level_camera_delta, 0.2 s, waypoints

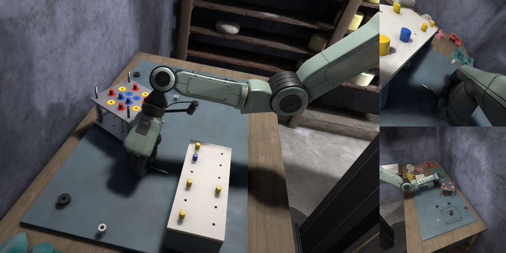R -59 596 482, 0 100 0, -39 0 -92, 0, tips 22 41 128, 25 68 131, 8 52 86, -13 49 76. Base. Camera 1493, 8 66 75, 99 -12 0

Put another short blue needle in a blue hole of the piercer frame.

R501488499500500500500t500503499i500497498m500500496r500500498 B500500500
